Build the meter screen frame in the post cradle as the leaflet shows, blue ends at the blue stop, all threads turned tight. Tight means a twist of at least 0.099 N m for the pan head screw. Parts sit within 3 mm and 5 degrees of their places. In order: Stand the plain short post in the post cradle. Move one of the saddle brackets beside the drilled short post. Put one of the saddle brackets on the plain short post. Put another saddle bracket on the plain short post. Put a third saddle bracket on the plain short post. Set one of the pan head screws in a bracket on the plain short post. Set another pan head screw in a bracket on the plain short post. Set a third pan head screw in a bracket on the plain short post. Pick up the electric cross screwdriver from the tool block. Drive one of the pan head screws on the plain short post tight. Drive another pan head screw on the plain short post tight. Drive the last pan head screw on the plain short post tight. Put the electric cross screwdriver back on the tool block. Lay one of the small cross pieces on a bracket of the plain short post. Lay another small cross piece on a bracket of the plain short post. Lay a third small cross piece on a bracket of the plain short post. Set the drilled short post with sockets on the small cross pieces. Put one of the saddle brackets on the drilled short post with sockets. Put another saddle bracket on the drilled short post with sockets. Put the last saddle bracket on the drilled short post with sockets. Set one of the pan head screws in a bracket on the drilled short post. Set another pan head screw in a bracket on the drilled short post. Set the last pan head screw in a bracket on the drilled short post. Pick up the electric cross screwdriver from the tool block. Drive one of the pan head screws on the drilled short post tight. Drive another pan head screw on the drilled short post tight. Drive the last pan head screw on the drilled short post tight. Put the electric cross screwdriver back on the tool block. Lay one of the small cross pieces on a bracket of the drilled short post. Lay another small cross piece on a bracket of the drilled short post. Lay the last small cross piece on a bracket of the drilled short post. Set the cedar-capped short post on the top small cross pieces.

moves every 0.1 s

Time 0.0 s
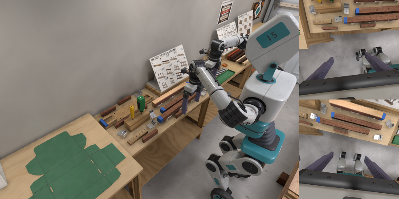C539 R597679506500600500567500574128e657625551 L558680448500600500567500574128e578624377

hold
R500498500 L500498500
R500491500e500491500 L500491500e500491500
R500483500e500482500 L500483500e500482500
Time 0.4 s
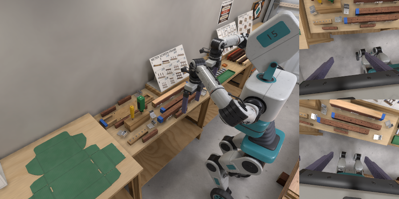C539 R597676506500600500567500574128e657623551 L558677448500600500567500574128e578623377

R500477500e500478500 L500477500e500477500
R500474500e500477499 L500473500e501477501
R500475500e500478499 L500475500e501477501
R500478500e500479500 L500479500e500479500
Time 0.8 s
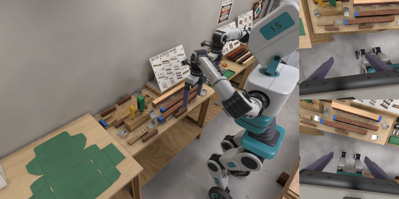C539 R597665506500600500567500574128e657613550 L558666448500600500567500574128e578612377

R500480500e500479500 L500480500e500480500
R500481500e500480500 L500480500e500480500
R500483500e500481501 L500483500e499481499
R500489500e500485502 L500490500e498486499
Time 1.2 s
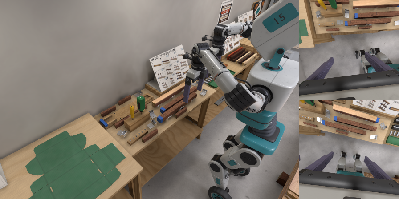C539 R597657506500600500567500574128e657604550 L558658448500600500567500574128e578604377

hold
hold
hold
R500499500
hold
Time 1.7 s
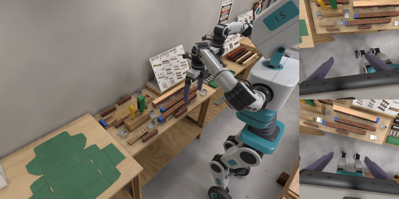C539 R597657506500600500567500574128e657603551 L558658448500600500567500574128e578602377

B500500502
B500500507
B500500516
B500500525
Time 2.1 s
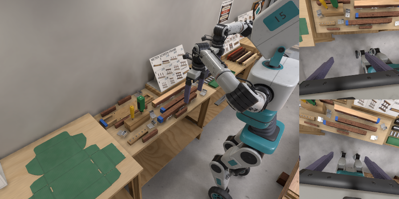C539 R596657505500600500566500576128e654603550 L558658445500600500565500576128e580602374

L500500499 B500500534
B500500542
R500500499 B500500550
B500500557
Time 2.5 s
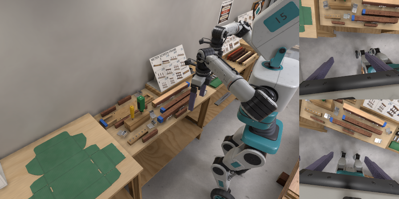C539 R592657496500600500557500582128e643603547 L560658433500600500557500582128e591602363

L500500499 B500500563
B500500568
B500500573
B500500577
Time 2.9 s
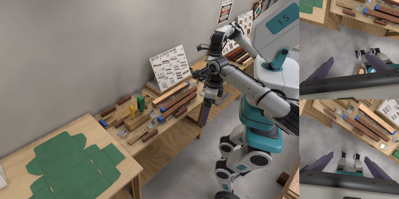C539 R585657476500600500537500593128e625603538 L568658407500600500537500593128e612603347

R500500499 B500500579
L501499500 B500500580
B500500581
B500500581
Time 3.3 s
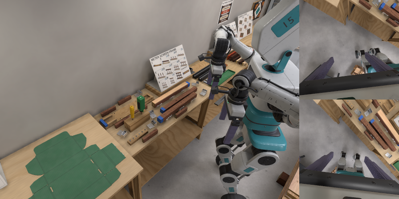C539 R583657453500600500514500599128e607603523 L583658383500600500513500599128e640603335

L500500500 B500500579
B500500576
B500500573
B500500569
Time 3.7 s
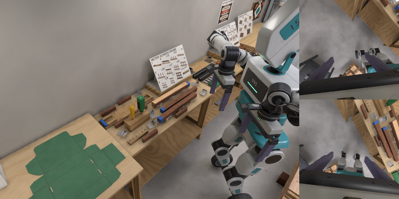C539 R586657431500600500490500600128e593603505 L603658363500600500490500599128e670603330

B500500564
B500500557
B500500550
R499500501 B500500543
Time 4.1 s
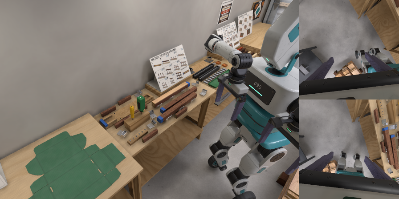C539 R592657416500600500473500596128e586603489 L621658351500600500472500596128e692603331

L499500500 B500500535
B500500526
B500500517
R499500501 L499500501 B500500508
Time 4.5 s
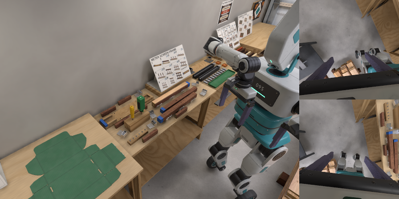C539 R596657409500600500465500594128e583603482 L630658347500600500464500593128e703602333

B503500502
B510500500
B519500500
B529500500
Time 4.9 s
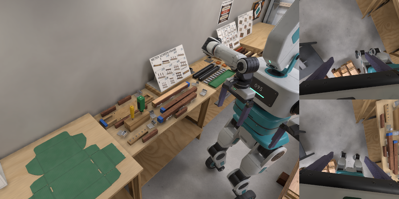C539 R594657408500600500464500593128e579603480 L628658346500600500464500593128e699602332

B538500500
B545500500
B551500500
B557500500
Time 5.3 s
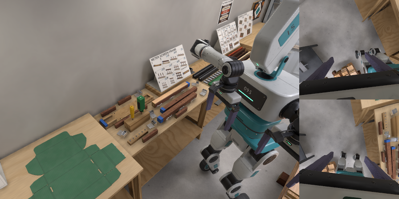C539 R574657401500600500464500593128e561603474 L609658339500600500464500593128e681602325

B562500500
B565500500
B568500500
B569500500
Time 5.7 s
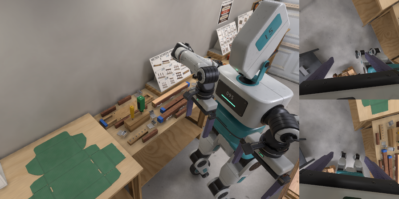C539 R548657391500600500464500593128e535603464 L582658329500600500464500593128e655602315

B569500499
B567500499
B564500500
B560500500
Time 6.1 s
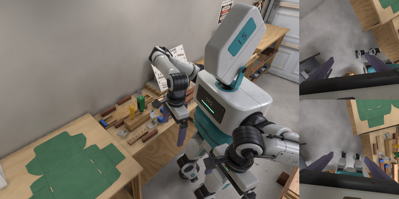C539 R523657381500600500465500594128e507603453 L557658320500600500464500593128e627602304

B555500500
B550500500
B543500500
B535500500
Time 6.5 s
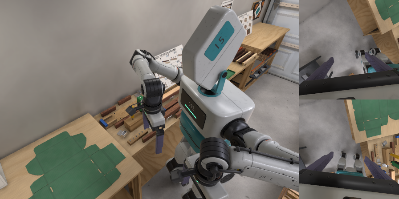C539 R499657372500600500465500594128e486603445 L533658310500600500464500593128e606602296

B526500500
B517500500
B508500500
B502500496
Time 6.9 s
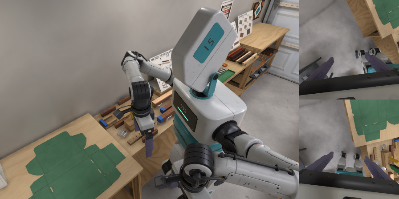C539 R491657369500600500465500594128e479603442 L525658307501600500464500593128e598602293

B500500486
B500500474
B500500462
R499500501 L499500501 B500500451
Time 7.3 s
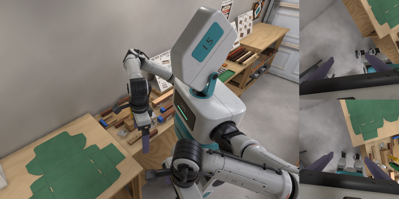C539 R488657375500600500471500596128e481603449 L518658311500600500471500596128e589602292

L499500501 B500500441
B501500434
B501500429
B500500426
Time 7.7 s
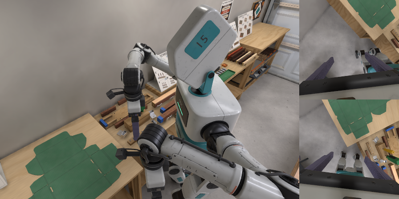C539 R482657392500600500491500600128e489603466 L498658324500600500490500599128e564602291

B500500424
B500500425
B500500428
B500500433
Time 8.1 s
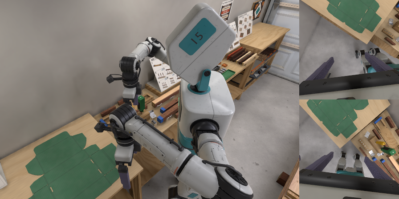C539 R478657414500600500513500599128e502603484 L479658343501600500513500599128e536602296

B500500439
B500500448
B500500459
B500500470
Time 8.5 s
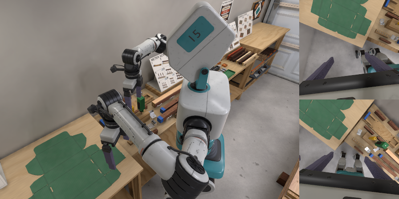C539 R479657429500600500529500596128e514603494 L468658359501600500529500596128e517602303

L500500499 B500500482
R500500499
L501500498
hold
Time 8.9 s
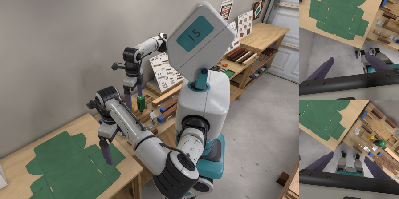C539 R480657431500600500532500595128e516603496 L466658362500600500532500595128e513602305

L500500500
hold
hold
hold
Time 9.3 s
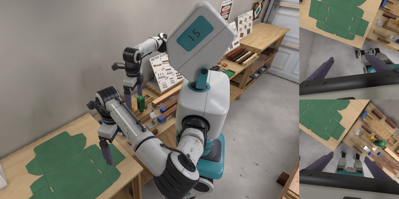C539 R480657431500600500532500595128e516603496 L466658362500600500532500595128e513602305

R504502505500501500460 L498502496
R508505512500502500460 L496504491500498500500
R515510522500506500460 L493506485500495500500
R521513531500512500500 L490508480500492500500
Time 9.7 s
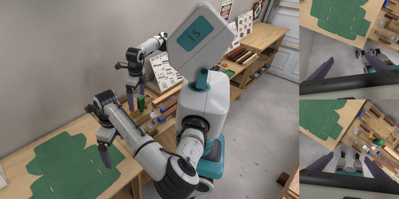C539 R483659436500600500537500593128e518603502 L465660358500600500528500596128e514605303

R526515539500520499500 L487510475500489500500
R529517543500527499460e527500545 L485511471500487500500
R530517544500530499462e532499544 L485512471499487500500
R531515544500531499500e535502541 L487511473499488501500
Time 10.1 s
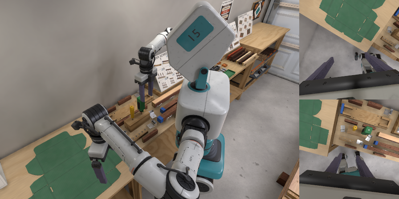C539 R496666454499600499568501573050e530604522 L458664347501600501511499599128e514612298

R530514544500532499500e537504538 L488509476499490501500
R529515543501533499500 L490508480499492500500
R529515543501533499500 L493506486499495500500
R530515544500532499500 L496504491
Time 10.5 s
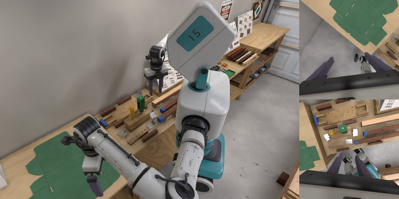C539 R509673473499600500595501532050e548607538 L454668338500600500498500600128e514617296

R530515545500531499500e549518530 L498501496
R530515545501531499500 L499500499
R530515545501530499500
R531516546501529499500
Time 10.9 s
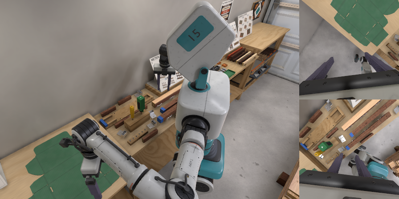C539 R522680492499600499599500486050e571618550 L453668337500600500498500600128e514617296

R532516547501528499500
R532516547501527500500
R532517548501526500500
R532518549501524499500
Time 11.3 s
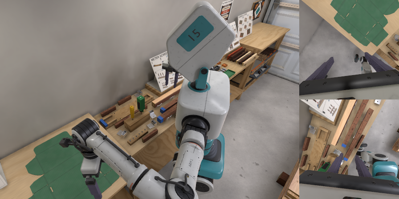C539 R537687512499600499585500447050e598641553 L453668337500600500498500600128e514617296

R532519551501520499500e549552481
R533521551501516499500e548544474
R534523550501510499500e548526470
R534525550502505498500e546506470
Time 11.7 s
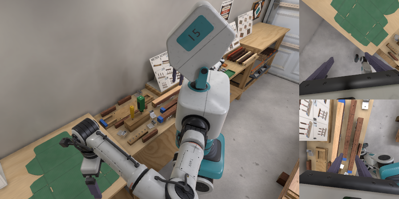C539 R551697533499600498569499428050e621659542 L453668337500600500498500600128e514617296

R530528545e541494472
R524530538e532484477
R516529526e521482485
R508525514
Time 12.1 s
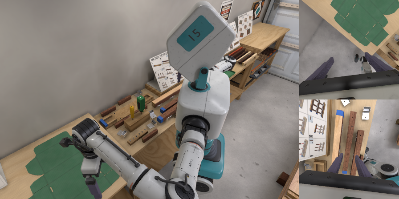C539 R562708547500600499568499426050e634655532 L453668337500600500498500600128e514617296

R502517507
R500509503501500500500
R500504501
R500502500
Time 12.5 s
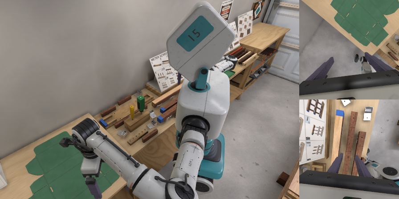C539 R563715550500600500568500427050e635654531 L453668337500600500498500600128e514617296

R500501500
hold
hold
R500505500
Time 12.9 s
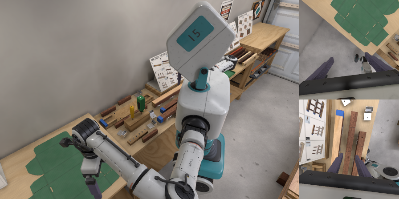C539 R563715550500600500568500427050e635654531 L453668337500600500498500600128e514617296

R500512500
R499523500
R499533500e501500500
R499542501e498503502
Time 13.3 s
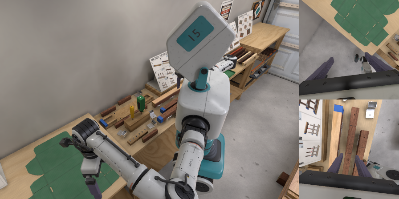C539 R562727549500600500568499427050e635653531 L453668337500600500498500600128e514617296

R498547501e496501505
R499546500e493500507
R500542500e492499508
R500533501
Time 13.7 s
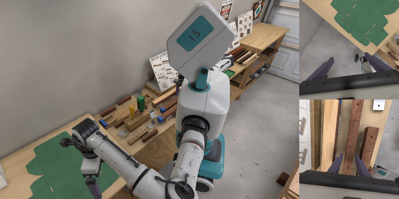C539 R562745550501600500568499427050e631653535 L453668337500600500498500600128e514617296

R500524500
R499514500e495493506
R500507500e495492505
R500503500e498493503
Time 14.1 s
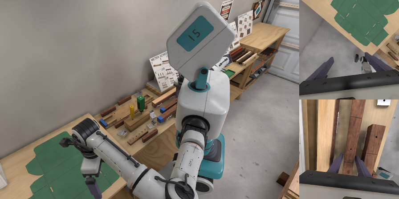C539 R562752550500600500568500427050e628651538 L453668337500600500498500600128e514617296

Re498496502
hold
hold
R500500500500500500460
R500500500500500500460
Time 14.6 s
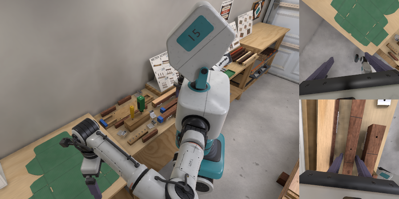C539 R562752550500600500568500427050e628650538 L453668337500600500498500600128e514617296

R500500500500500500460
R500500500500500500460
R500500500500500500490
R500500500500500500490
R500497500500500500490
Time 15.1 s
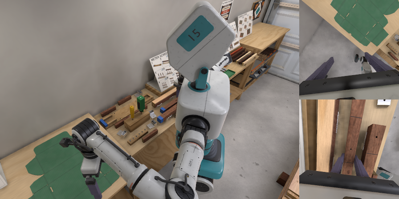C539 R562752550500600500568500427038e628650538 L453668337500600500498500600128e514617296

R500491500
R499480500
R499469500
R497457501
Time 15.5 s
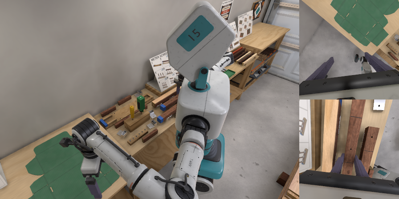C539 R562742550500600500568500427038e630649536 L453668337500600500498500600128e514617296

R494448502e508502493
R488443503e500504500
R481443504e488502510
R474447504e479499518
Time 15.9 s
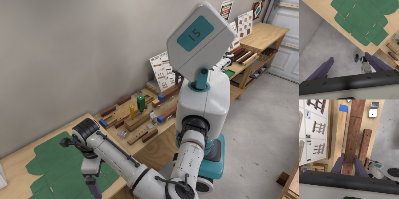C539 R556718551500600500568500427038e631650536 L453668337500600500498500600128e514617296

R466451504501500499500e469496525
R459455503e457493529
R454461500
R450467497501499500500
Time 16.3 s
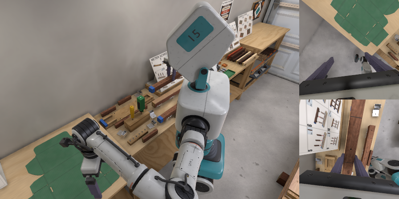C539 R540701552501600500568499426038e613647548 L453668337500600500498500600128e514617296

R446472495
R444478492
R443484490
R443488487501499500500e442484504
